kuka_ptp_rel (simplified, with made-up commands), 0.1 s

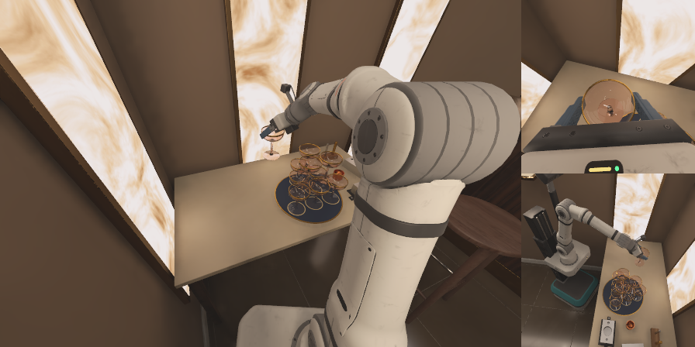R joints -3 12 96 43 45 114, 653 137 340, 50 50 -71, 71 -71 -1, 87. Torso joints 380. Base. Head 3 40. Camera 9 154 662, 77 3 -64, 4 -100 0

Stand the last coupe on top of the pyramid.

PTP_REL {A1 1.93, A2 -1.17, A3 0.02, A4 -1.37, A5 0.19, A6 2.06}
GRIP(84.0)
